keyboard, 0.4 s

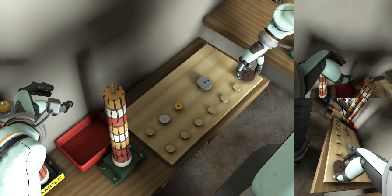R 298 923 809, 2 99 -10, -96 0 -27, 25, tips 13 14 105, 13 65 105, 5 37 61. L -174 568 448, 51 58 64, 78 1 -63, 40, tips 13 -13 104, 18 -65 105, 4 -66 105. Base. Camera 949, -1 79 62, 100 2 0

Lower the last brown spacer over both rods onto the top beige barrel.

R> a5 r36 s3 e1 x16 thumb 0 5 -1 index 1 -6 -2 middle 0 0 -2
